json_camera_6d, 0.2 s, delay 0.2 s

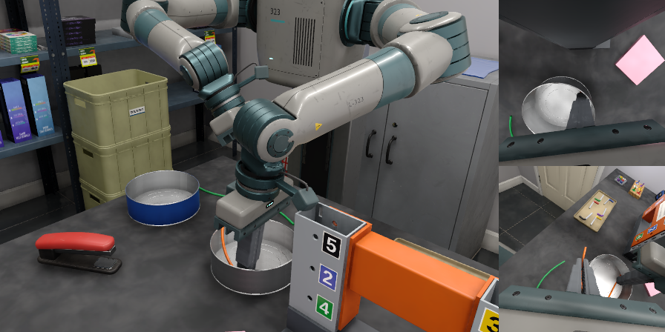R 52 41 827, 52 85 8, -29 27 -92, 4. L -7 176 725, -11 86 49, -61 33 -72, 0. Camera 493, 1 -90 -43
{"right": {"position": [0.052, 0.041, 0.827], "rotation": [0.806, -0.450, -0.384, -0.289, 0.266, -0.920], "gripper": 0.004}, "left": {"position": [-0.007, 0.176, 0.725], "rotation": [0.788, 0.379, -0.485, -0.605, 0.333, -0.723], "gripper": 0.000}}

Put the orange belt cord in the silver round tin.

{"right": {"position": [0.049, 0.083, 0.775], "rotation": [0.489, -0.305, -0.817, -0.667, 0.473, -0.575], "gripper": 0.000}, "left": {"position": [-0.010, 0.177, 0.724], "rotation": [0.814, 0.395, -0.427, -0.562, 0.347, -0.751], "gripper": 0.000}}
